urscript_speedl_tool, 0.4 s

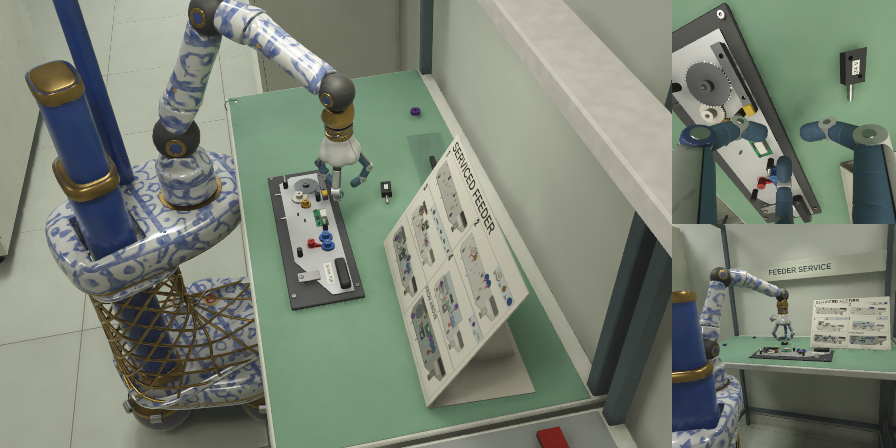R -53 1031 1255, -2 100 1, 75 2 -66, 39, tips 0 -28 133, 24 14 133, -24 14 133. Base. Camera 1093, -4 67 74, 100 7 0

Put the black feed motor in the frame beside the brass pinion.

speedl(in_tool([0.108, 0.038, -0.002, -0.02, -0.01, -1.38]), a=5)
rq_move(185)
set_thumb([0.000, 0.000, 0.000])
set_index([0.000, 0.000, 0.000])
set_middle([0.000, 0.000, 0.000])
set_base([0.000, 0.000, 0.000])
